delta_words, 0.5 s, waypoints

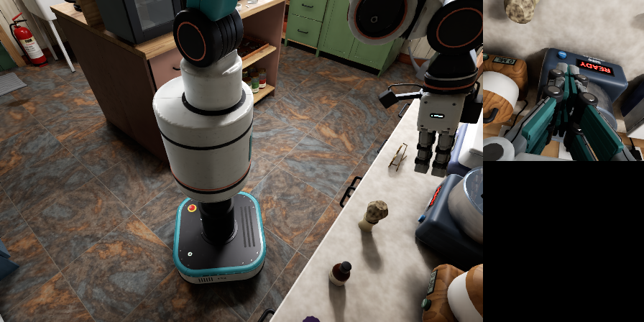R 368 364 321, 26 94 -22, 65 0 76, 0. Camera 539, 1 74 67, 100 -1 0

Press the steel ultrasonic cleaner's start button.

R right 4 down 74 near 2 tipaway 1 cw 2 tipleft 2
